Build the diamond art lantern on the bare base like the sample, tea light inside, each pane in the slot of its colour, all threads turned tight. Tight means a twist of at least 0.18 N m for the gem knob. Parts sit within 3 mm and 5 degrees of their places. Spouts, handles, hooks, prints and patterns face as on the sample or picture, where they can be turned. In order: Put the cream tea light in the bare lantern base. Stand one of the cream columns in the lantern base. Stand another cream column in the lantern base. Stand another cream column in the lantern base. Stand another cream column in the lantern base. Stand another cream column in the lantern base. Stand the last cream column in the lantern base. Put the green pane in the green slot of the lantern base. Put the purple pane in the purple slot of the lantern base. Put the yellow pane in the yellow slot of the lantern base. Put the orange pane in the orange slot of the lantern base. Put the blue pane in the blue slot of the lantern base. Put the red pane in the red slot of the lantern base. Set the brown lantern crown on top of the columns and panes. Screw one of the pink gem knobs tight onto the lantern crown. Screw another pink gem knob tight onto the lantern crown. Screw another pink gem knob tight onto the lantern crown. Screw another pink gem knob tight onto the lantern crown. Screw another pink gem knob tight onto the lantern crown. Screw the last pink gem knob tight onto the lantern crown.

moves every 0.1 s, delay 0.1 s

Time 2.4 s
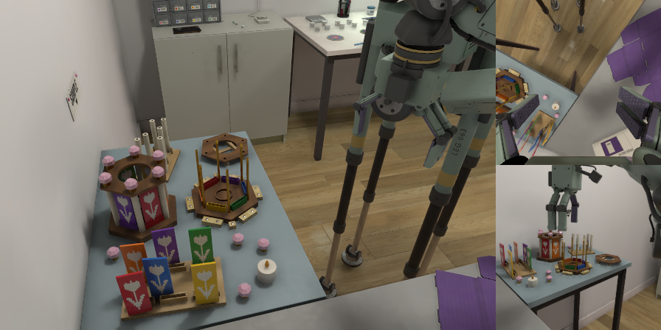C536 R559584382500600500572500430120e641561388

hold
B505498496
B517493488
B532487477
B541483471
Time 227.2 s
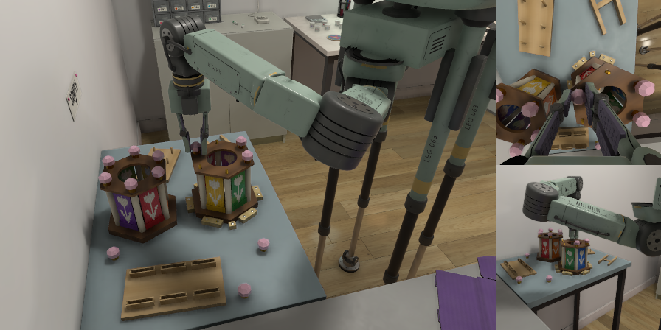C536 R468614431500600500600500498023e533570371

R500500500501562500500e500500500
R500500500501562500500e501501499
R500500500501562500500e501499500
R500500500500560501500e500503499
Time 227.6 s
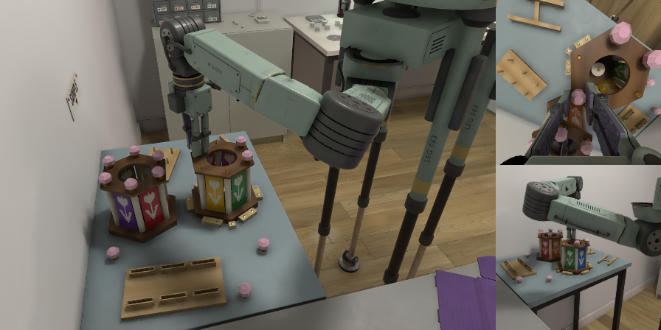C536 R468614431500600500562500421023e533570371

R500500500501552501500e502498500
R499500500501532500500
R500500500501513500500
hold
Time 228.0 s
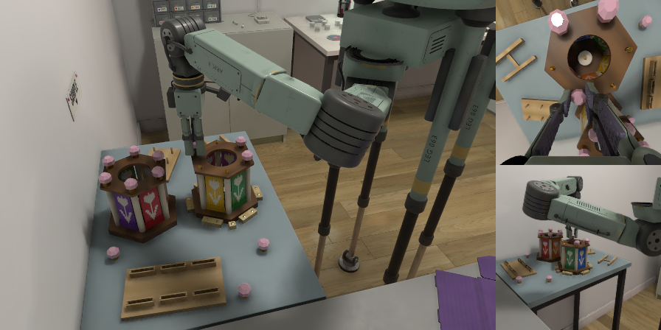C536 R468614431500600500497500400023e533569371

hold
R500499501501500500510
R499499502501497500507
R499499501501479500500
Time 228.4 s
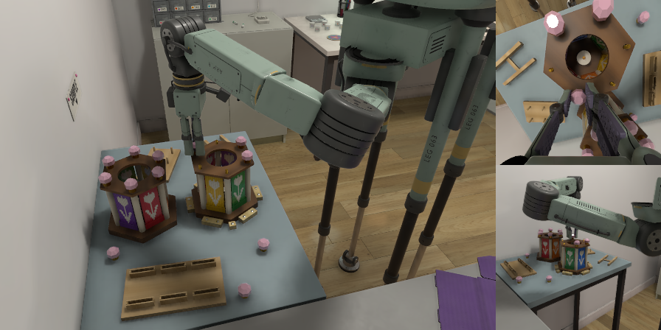C536 R468614431500600500494500400024e533570371

R500500500500459500500e507482503
R500500500500446500500
R500500500500440500500e506485503
R500500499500439500500e504492502
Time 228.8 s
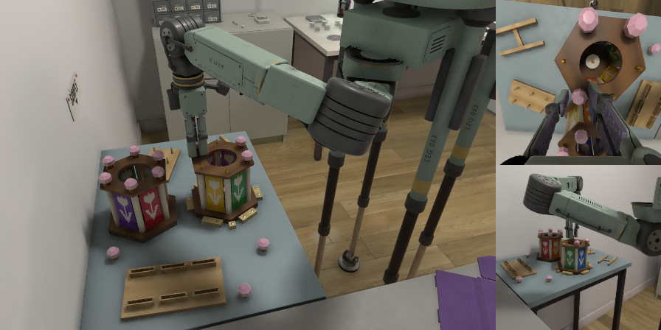C536 R468614432500600500542500409032e535564373

R500500499501438500500e502498501
R500500500500438500500e501497501
R500500500500437500500e499502499
R500500500500438500500e500500500
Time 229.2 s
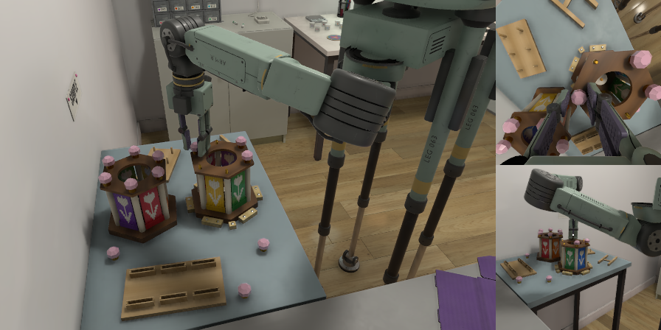C536 R468614431500600500597500476031e536561373

R500500500501437500500e500503499
R500500500500438499500e501497501
R500500500500439499500e500499500
R500500500500438500500e500501500
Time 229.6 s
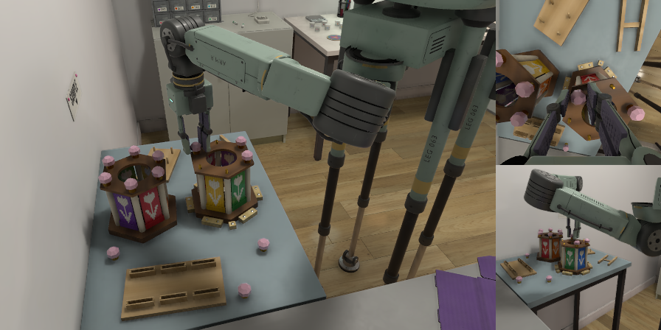C536 R468614431500600501580500560031e536561373

R500500500500437500500e501501499
R501500500500438500500e500502499
R500499500500437500500e501499500
R500500500500437500500e499503499
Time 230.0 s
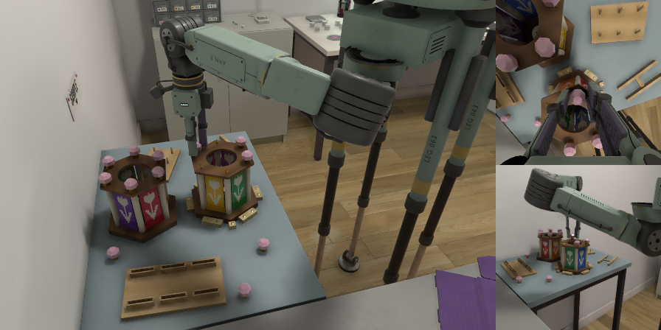C536 R468614431500600500505500600031e536562373

R500500500500438499500e501496501
R500500500500438499500e500499500
R500500500500439500500e501499500
R500500500500442500500e499503499
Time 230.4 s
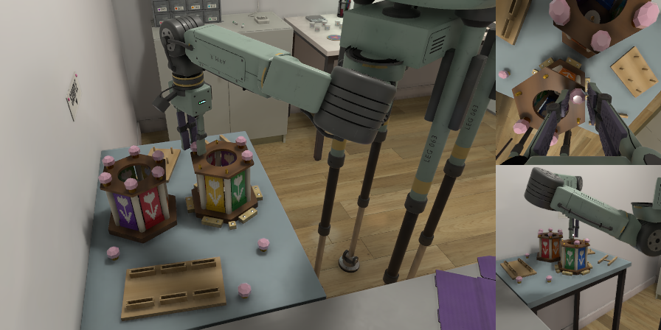C536 R468614431500600500425500566031e536561373

R501500500500448500469
R500500500500468500500e502495502
R500500500500487500500
hold
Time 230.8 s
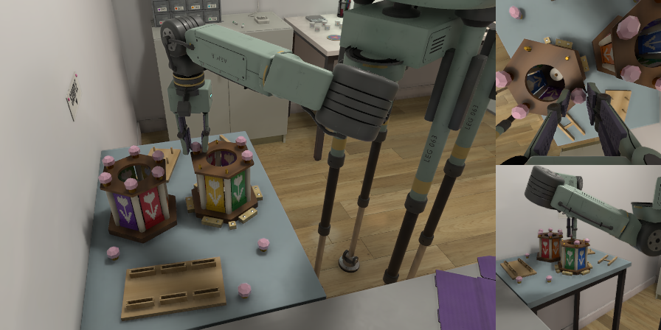C536 R468614431500600500400500503026e537560373

hold
R500500500500500500500
hold
hold
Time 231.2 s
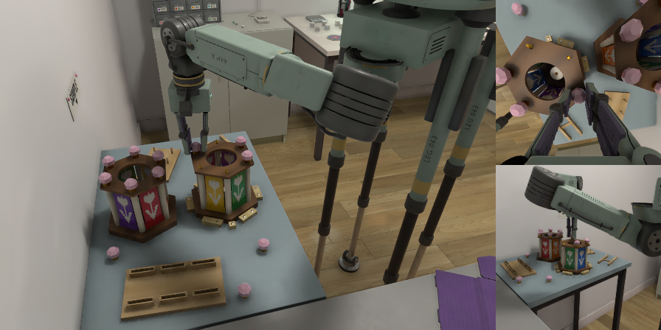C536 R468614431500600500400500501024e537560373

R500500500500503500500
R500500500500521500500
R500500500500541500500
R500500500500555500500
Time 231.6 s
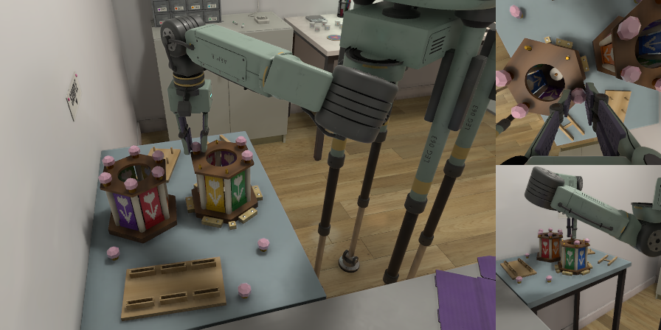C536 R468614431500600500401500511024e537561373

R499500500500560500500
R499500500500562500500
R499500500500562500500e496510498
R499500500500563501500e497507499
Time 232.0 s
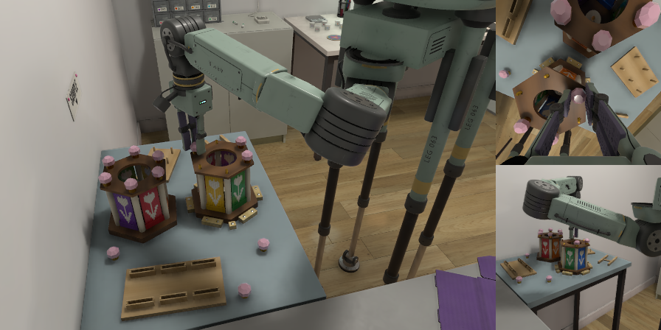C536 R468614431500600500441500581024e533570371

R499500501500562501500e500497501
R498500501500562501500e499501500
R499500501500563501500e502497500
R499500501501563501500e499503500
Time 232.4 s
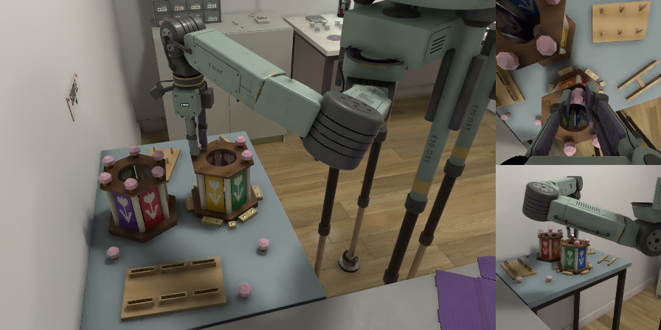C536 R468614431500600500525500597024e533571371

R499500502501562501500e501499500
R499500502500562501500e499501500
R499500502501562500500e500497501
R499500502501562500500e499501500
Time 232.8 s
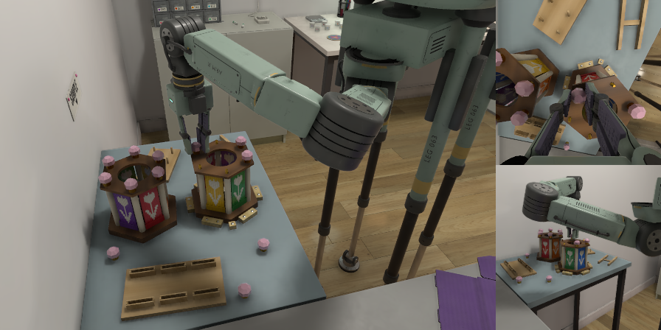C536 R468614431500600500592500540024e533571371

R500500503501562501500e501497501
R500500503501562501500e499502500
R500500503501562500500e501499500
R500500502501564500500e499502500
